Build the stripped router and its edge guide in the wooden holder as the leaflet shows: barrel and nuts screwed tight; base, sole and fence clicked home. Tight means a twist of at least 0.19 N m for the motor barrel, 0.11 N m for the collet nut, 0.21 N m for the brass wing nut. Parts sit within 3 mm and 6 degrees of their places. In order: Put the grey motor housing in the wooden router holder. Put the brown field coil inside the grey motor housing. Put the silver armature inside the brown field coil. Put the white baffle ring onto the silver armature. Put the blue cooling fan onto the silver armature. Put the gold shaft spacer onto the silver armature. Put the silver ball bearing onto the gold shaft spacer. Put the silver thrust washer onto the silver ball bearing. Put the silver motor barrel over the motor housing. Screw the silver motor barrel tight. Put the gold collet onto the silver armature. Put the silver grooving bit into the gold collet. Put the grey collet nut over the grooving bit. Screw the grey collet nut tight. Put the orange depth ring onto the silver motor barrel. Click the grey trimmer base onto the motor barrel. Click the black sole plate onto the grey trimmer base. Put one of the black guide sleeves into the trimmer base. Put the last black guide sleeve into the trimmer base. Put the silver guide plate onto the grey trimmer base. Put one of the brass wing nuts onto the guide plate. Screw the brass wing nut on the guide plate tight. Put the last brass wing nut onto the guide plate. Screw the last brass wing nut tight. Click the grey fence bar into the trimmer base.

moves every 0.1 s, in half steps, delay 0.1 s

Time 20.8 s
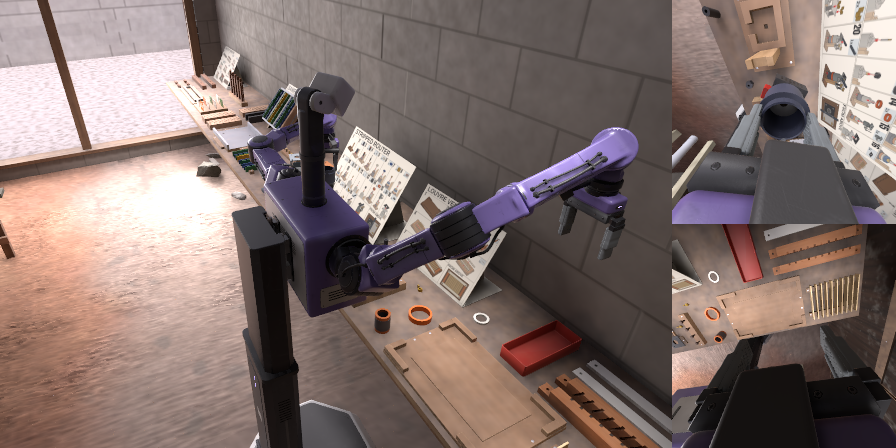C532 R635650464500600500544500410094e561625439 L486717705499600492598502519058e432671645

L401476599499426508500
L411508585499434508500
L427542569499446506500
L450568547499464506500
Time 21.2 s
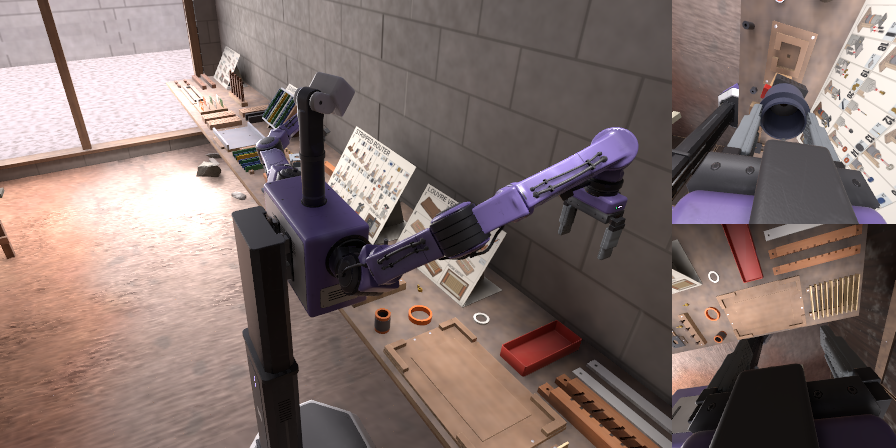C532 R635650464500600500544500410094e561625439 L471715720499600490583507555058e439673648

L470584528501478504500
L484592514
L493594507
L496594503
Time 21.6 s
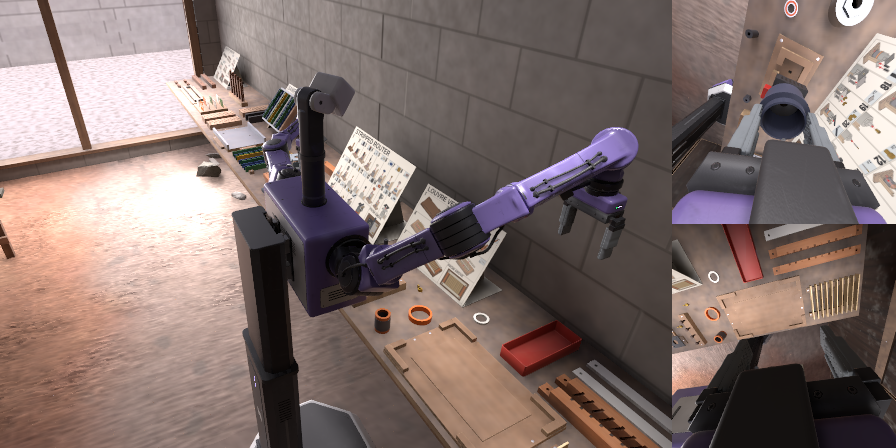C532 R635650464500600500544500410094e561625439 L467726725498599489575508565058e444676650

L498592500
L500592500
L500590498
L500586498
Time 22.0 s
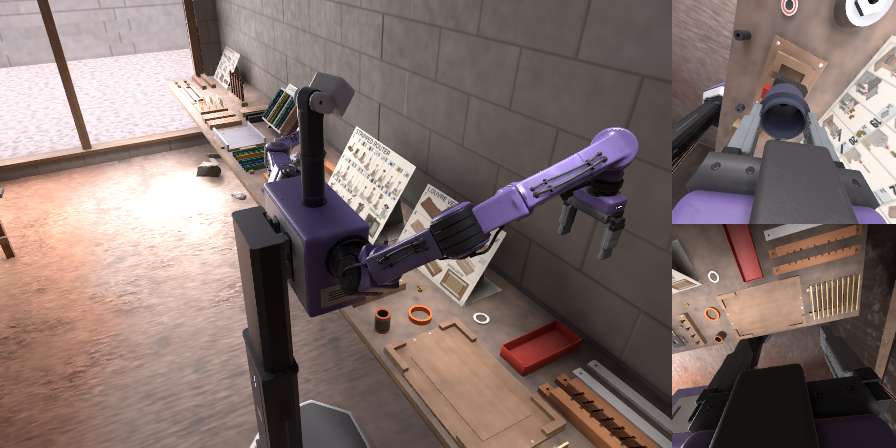C532 R635650464500600500544500410094e561625439 L466743725498599490575508565058e445678650

L500578498
L500554498
hold
hold
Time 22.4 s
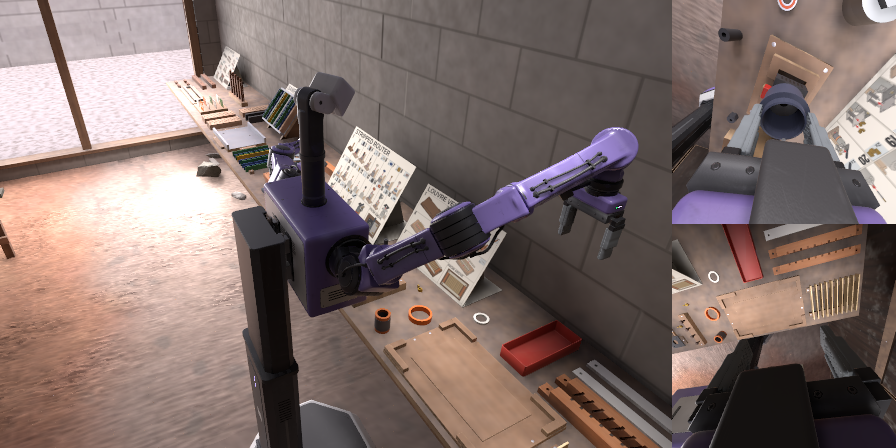C532 R635650464500600500544500410094e561625439 L466754725498599490575508565058e448682651

hold
hold
L498502500
L498504500
L498508500
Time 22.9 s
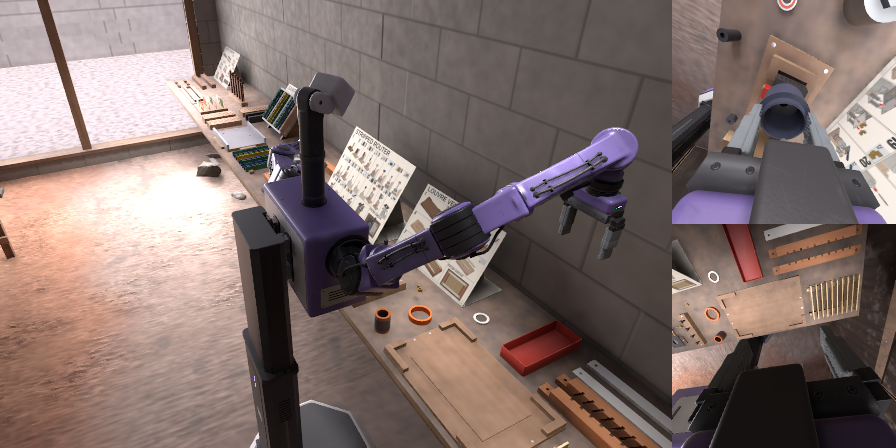C532 R635650464500600500544500410094e561625439 L466755725498599490575508565058e448682651

L500508500
L500508500
hold
L500502502
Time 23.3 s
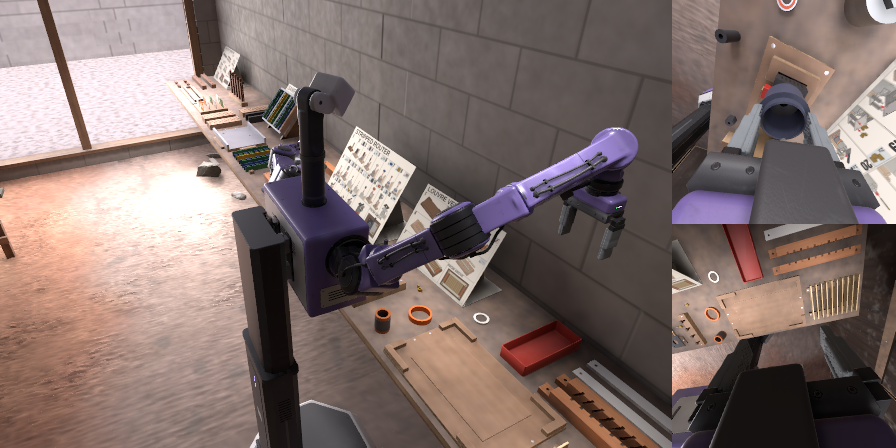C532 R635650464500600500544500410094e561625439 L466757725498599490575508565058e449683651

L501500504502500500500
L500500502506500499500
L499502496512500498500
L499504490516500498500
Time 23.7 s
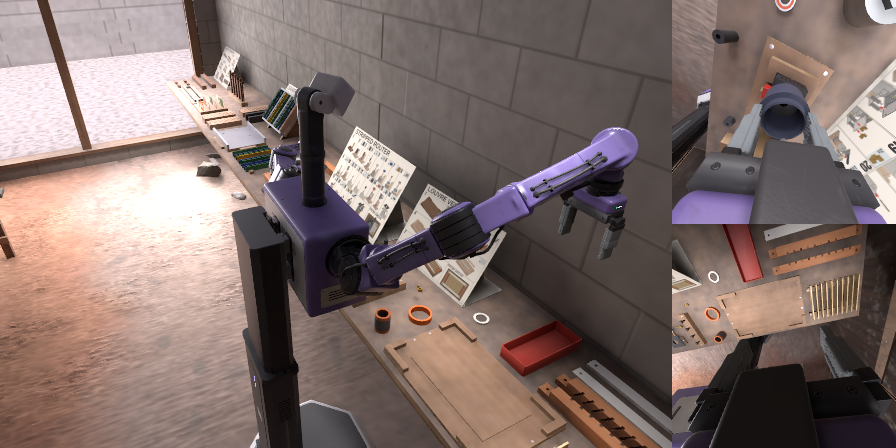C532 R635650464500600500544500410094e561625439 L466757726498600491575507565058e449683651

L498504488518500497500
L499506490
L499506494
hold
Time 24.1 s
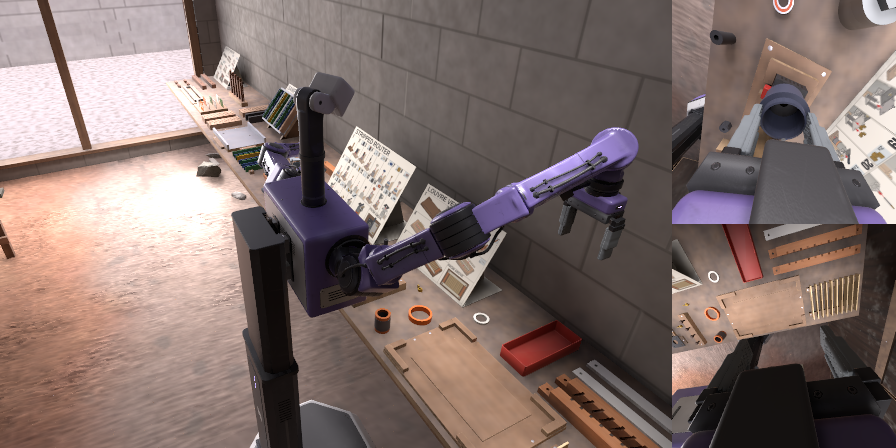C532 R635650463500600500544500410094e561625439 L466758724499600499575501566058e440679649

hold
hold
L500498498
hold
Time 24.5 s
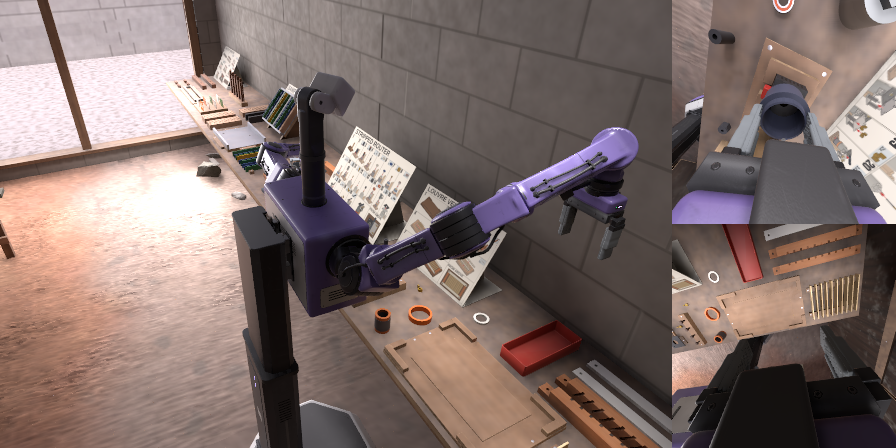C532 R635650464500600500544500410094e561625439 L466759724499600500575501566058e439678648

hold
L500510498
L500522498
L500526498
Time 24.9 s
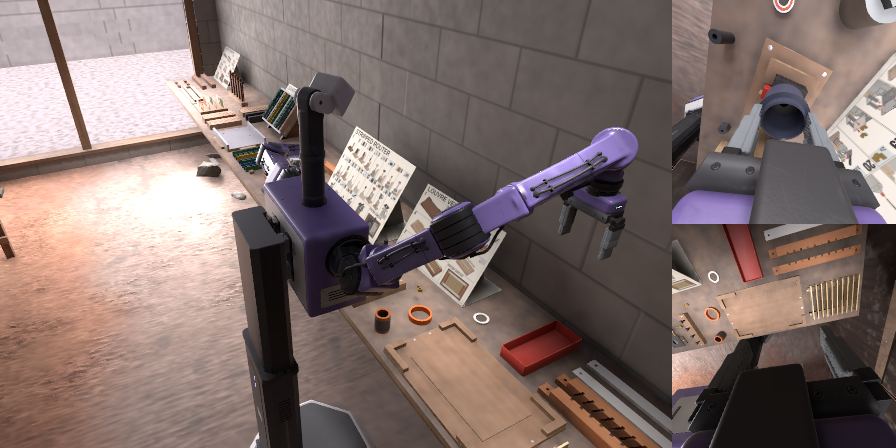C532 R635650464500600500544500410094e561625439 L466760724499600500575500566058e439678648

L500522498500500498500
hold
hold
hold
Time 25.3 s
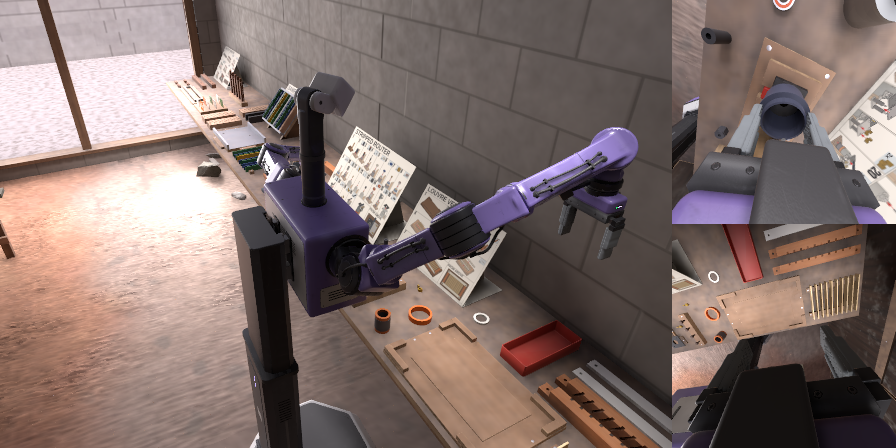C532 R635650464500600500544500410094e561625439 L466763724500600500575500566058e440679649

hold
hold
L500502500500500500518
hold
hold
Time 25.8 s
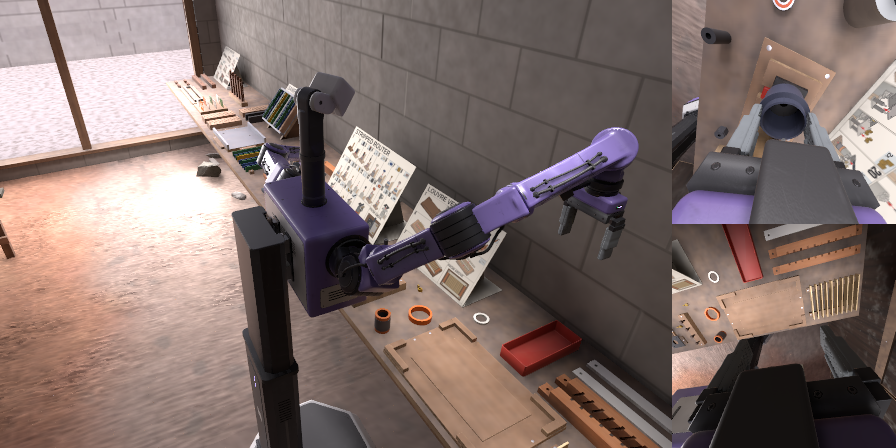C532 R635650464500600500544500410094e561625439 L466763724500600500575500566073e440679649

hold
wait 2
L500476500
L502450500
L502414498
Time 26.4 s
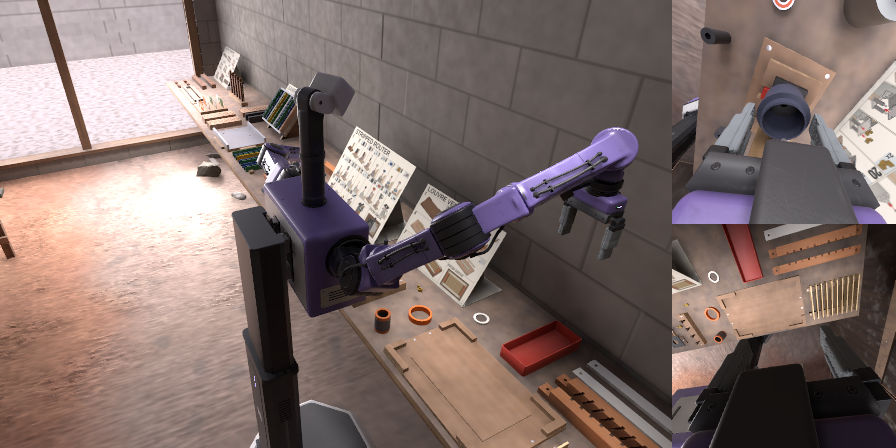C532 R635650464500600500544500410094e561625439 L466763724500600500575500566076e440679649

L505388495500502500500
L524378485500510500500
L548386471500520500500
L580416454498532500500
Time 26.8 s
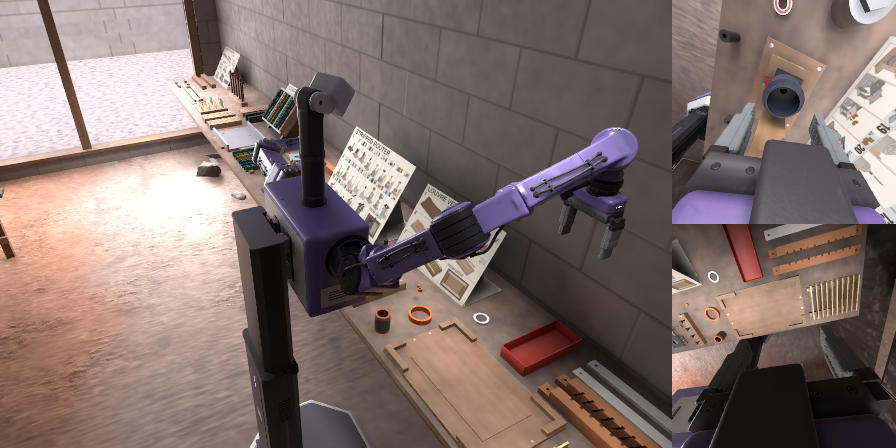C532 R635650464500600500544500410094e561625439 L467748723500600501576499565076e435674647

L605448441498542500500
L619478429498548502500
L624494422500552500500
L621506414500552500500
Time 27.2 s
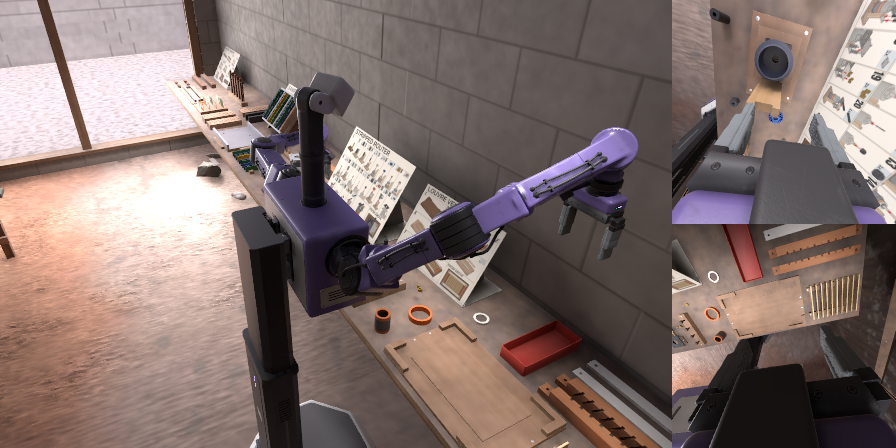C532 R635650463500600500544500410094e561625439 L481737715500600500587500548076e433673646

L619510411500552500500
L614514405498552500500
L609518402498554500500
L607518396498554500500
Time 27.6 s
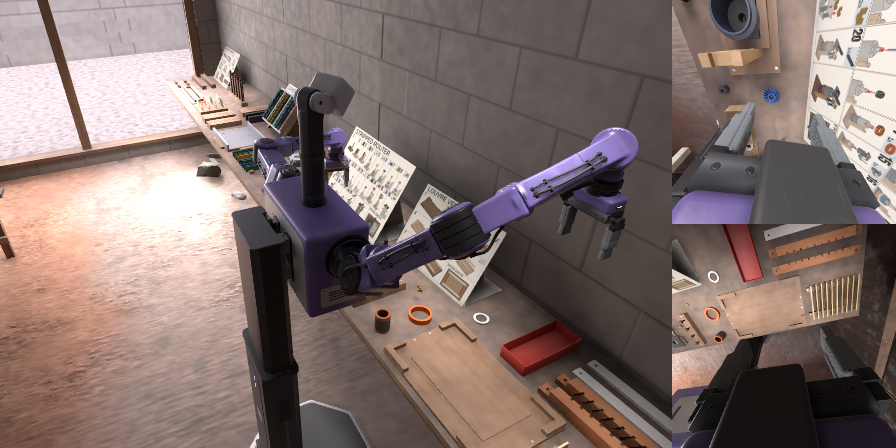C532 R635650463500600500544500410094e561625439 L500738701500600501598500522076e436674647

L602518393500554500500
L598516389500552498500
Re500500500 L593516384500552498500e536524511
L586516381498552500500
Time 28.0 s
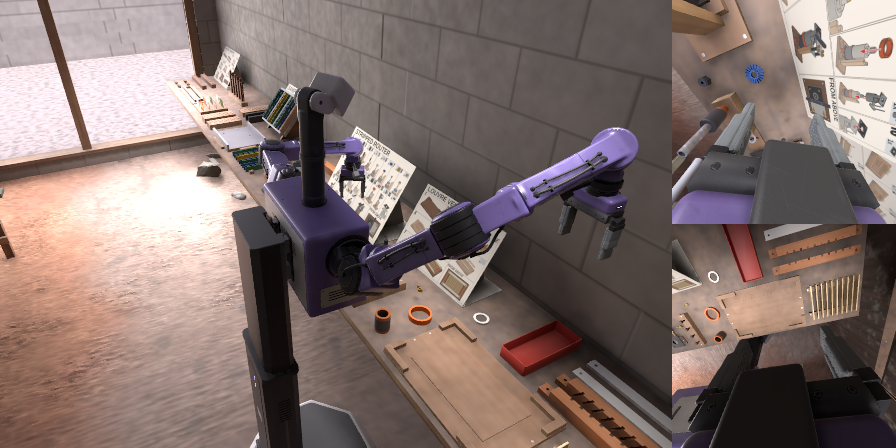C532 R635650464500600500544500410094e561625439 L516741684500600501600500492076e441676649

L582516377498554500500
L578516376498554500500
L573516373500554498500
L568516369500554500500
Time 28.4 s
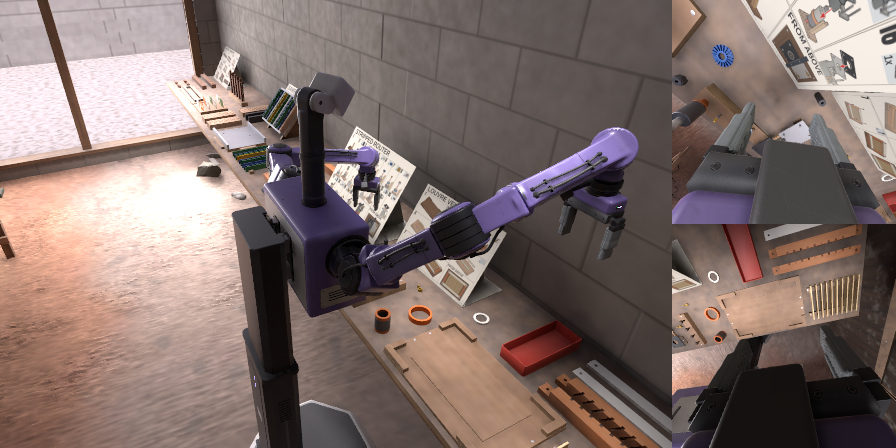C532 R635650464500600500544500410094e561625439 L528743668500600500595500467076e447681651

L562516366500556500500e559538504
L557514363500556500500e561542502
L551516362498556500500
L545516360498556500500
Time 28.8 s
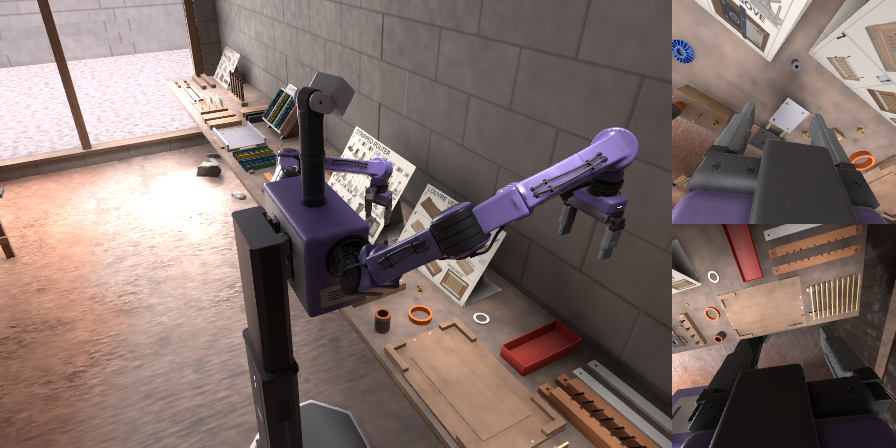C532 R635650463500600500544500410094e561625439 L540746644500600501578501438076e456686651

L541516359498558500500
L534516356500558500500e573538490
L528518355500558498500e574542483
L522516354500560498500e578546477
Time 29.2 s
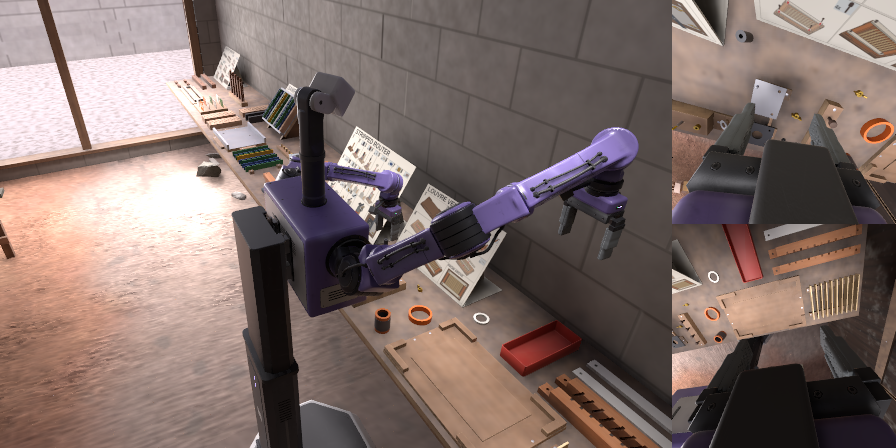C532 R635650464500600500544500410094e561625439 L546749622499600500555500417076e468692651

L516518352498560500500e579544473
L510518353500562500500e582544466
L501518352500562500500e582542462
L496518353500564500500e581542456
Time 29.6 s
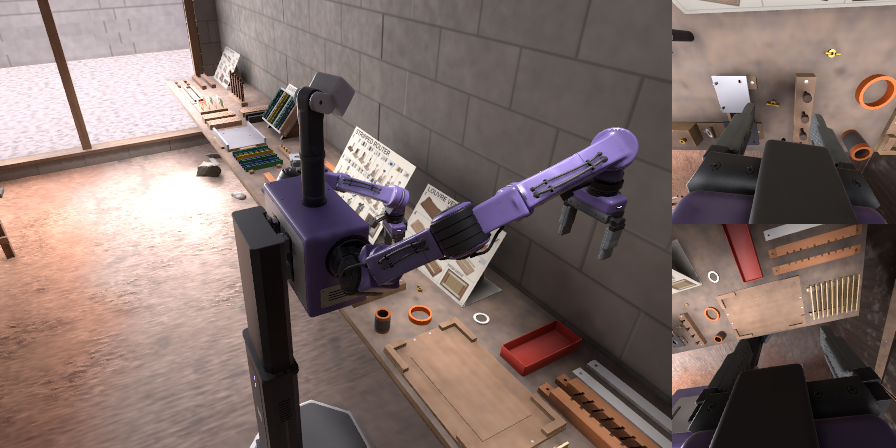C532 R635650464500600500544500410094e561625439 L549751599500600500525500403076e480699647

L487518352498564500500e580540450
L479518353498566500500e577540445
L472518355498568500500e574540439
L466520357500570498500e569540434
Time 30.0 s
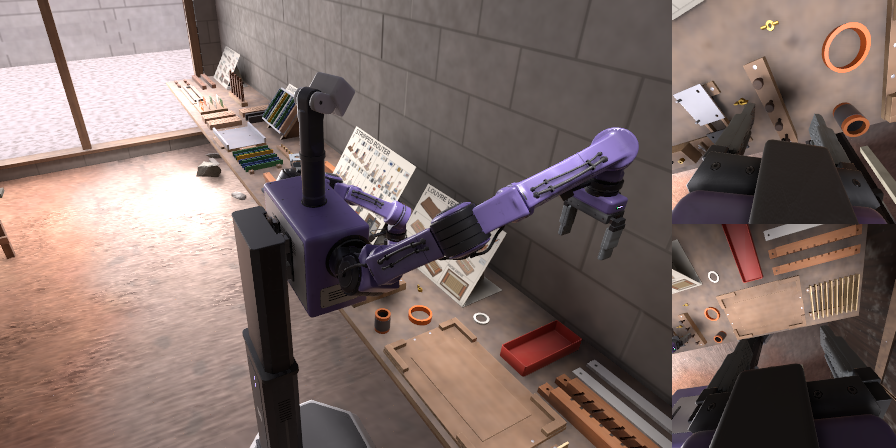C532 R635650463500600500544500410094e561625439 L548754576500600500490500400076e493705639

L460520360500572500500e566540426
L458520362500570500500e564540420
L460520372498566500500e555538420
L468526401498552500500e537536434
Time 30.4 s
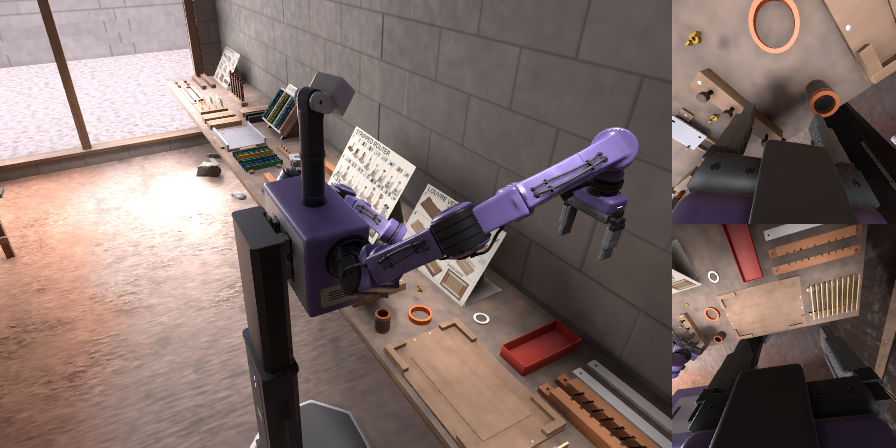C532 R635650463500600500544500410094e561625439 L542758554500600501453501412076e504712628

L477530435498534500500e518530453
L487524465500518500500
hold
L497506494
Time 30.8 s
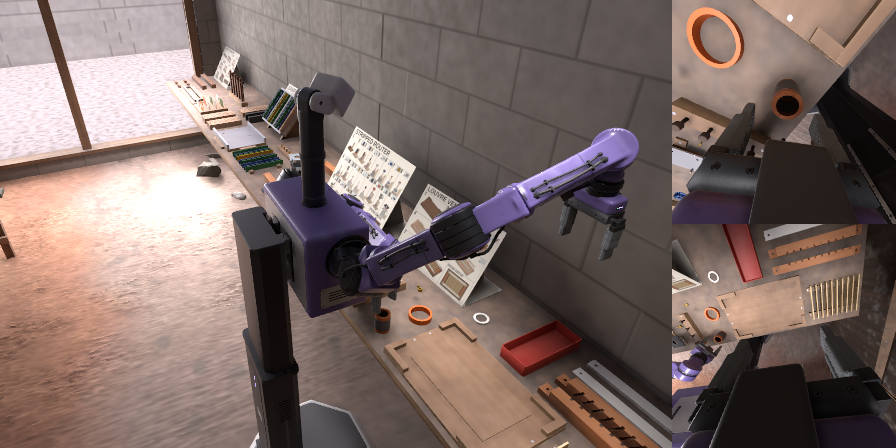C532 R635650463500600500544500410094e561625439 L538762541500600501434500425076e509717619

hold
hold
hold
L500518500498500500492
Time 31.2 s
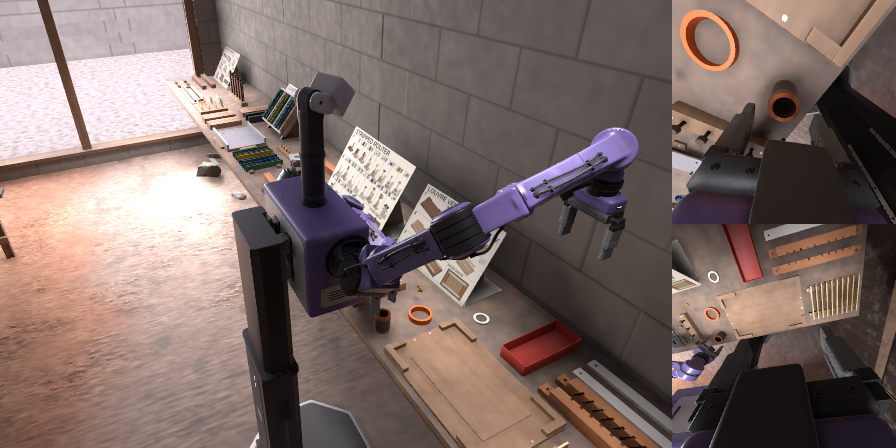C532 R635650463500600500544500410094e561625439 L538763540500600501433500426076e509717618

L500536500
L498550500e475530493
L498552500e475530491
L498538500
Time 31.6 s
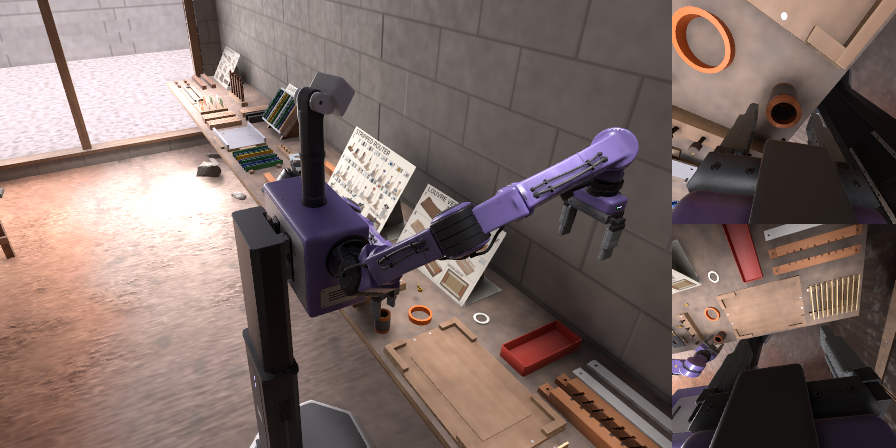C532 R635650463500600500544500410094e561625439 L538768540499600500433499426068e507719618

hold
L500508500
hold
hold
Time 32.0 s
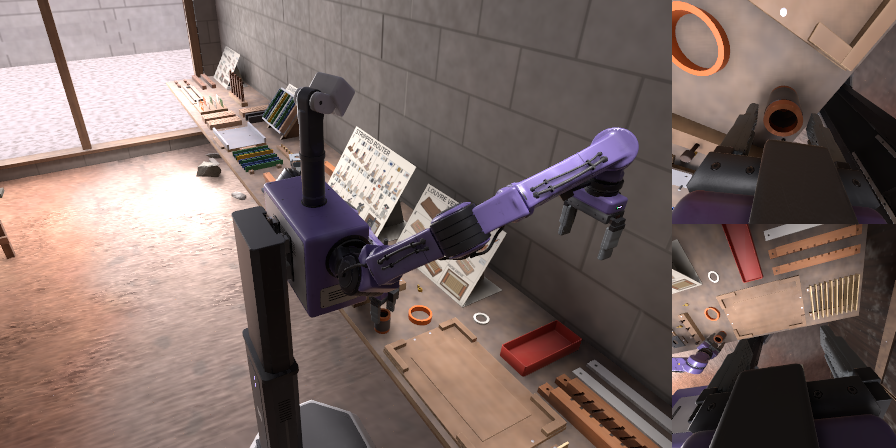C532 R635650463500600500544500410094e561625439 L537772540500600500433499426068e505722617

L500500500500500500460
L500500500500500500460
L500498500500500500460
L500498500500500500490
L500498500500500500490
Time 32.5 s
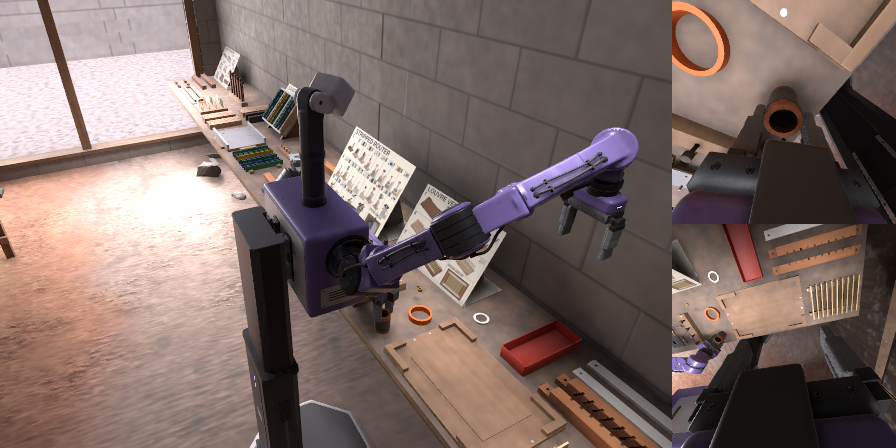C532 R635650463500600500544500410094e561625439 L537772540500600500433499426050e505722617

L500498500500500500490
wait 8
L500476502
L503452506e516478510
L510422525e520460526
L519404548500500498500e514446540
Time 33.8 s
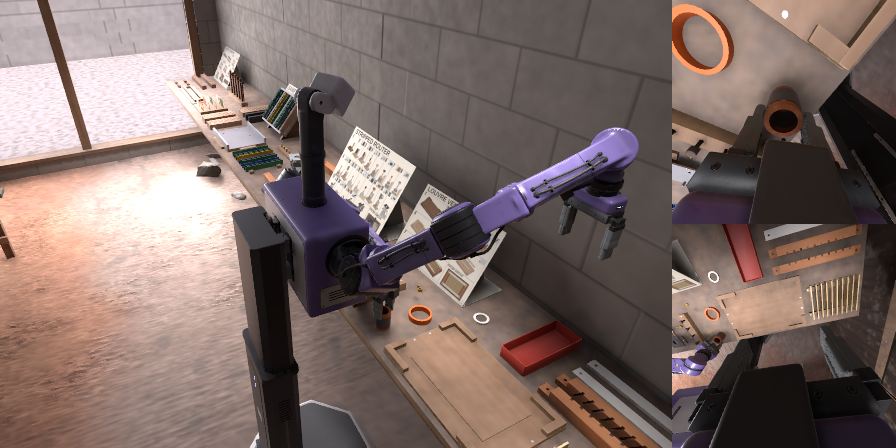C532 R635650463500600500544500410094e561625439 L538769540500600500433499426050e506721618

L529398575e502436558
L536400596e487432568
L538414614e468438575
L538426626500500498500e450446576
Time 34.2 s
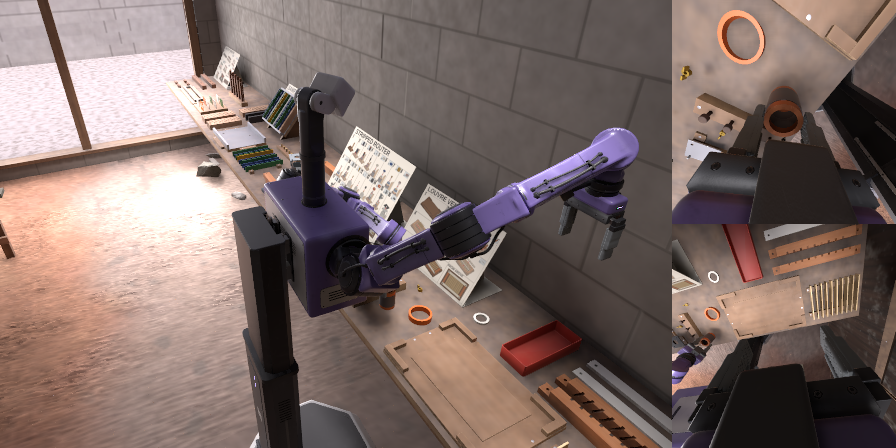C532 R635650463500600500544500410094e561625439 L542753552500600499433500426050e507712626

L535444634e433458572
L530456643500500498500e423464567
L523466648e416470560
L517470651500500498500e409472555
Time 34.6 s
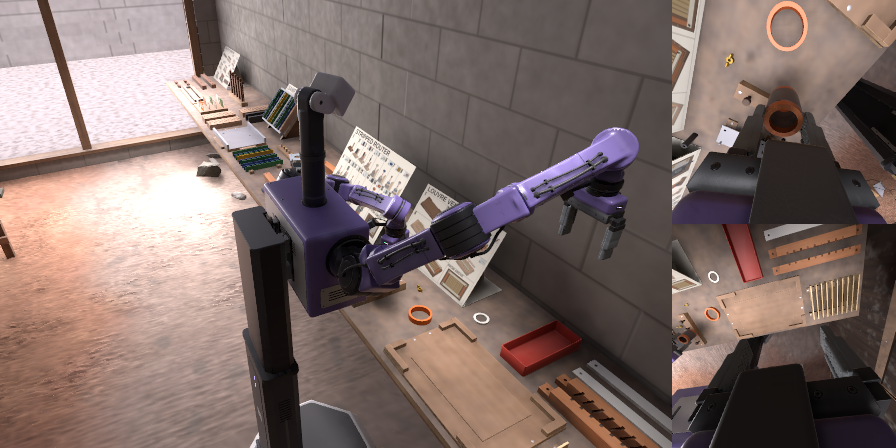C532 R635650463500600500544500410094e561625439 L548744572501600498433500426050e498705637

L511472652e410474547
L503474653500500498500
L495476652
L489474651500500498500e411464531
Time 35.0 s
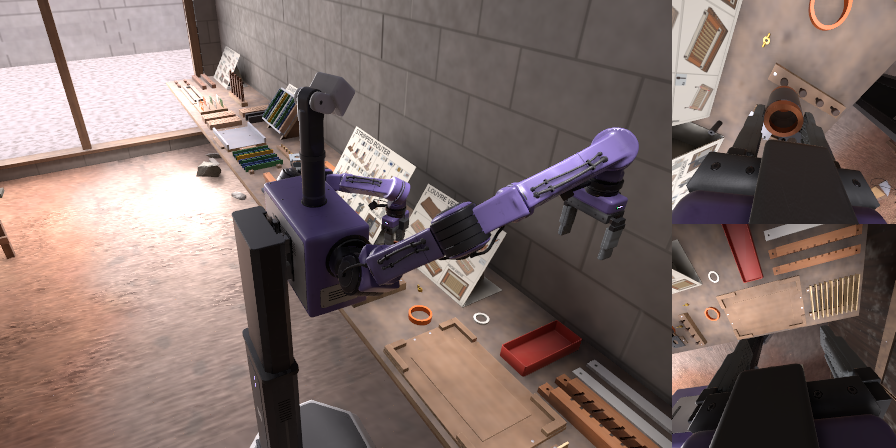C532 R635650464500600500544500410094e561625439 L550740596502600497433500426050e483701645

L483474650e413458526
L476474649e414452522
L470476648500500498500e418444518
L464474646e419440513
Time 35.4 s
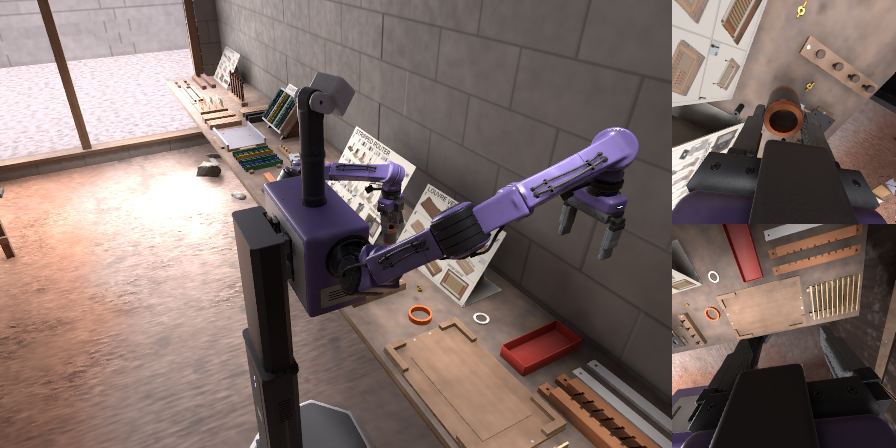C532 R635650464500600500544500410094e561625439 L547736620503600497433499426050e469694650

L458476645
L451474642
L445476639500498500500
L439474638500498498500
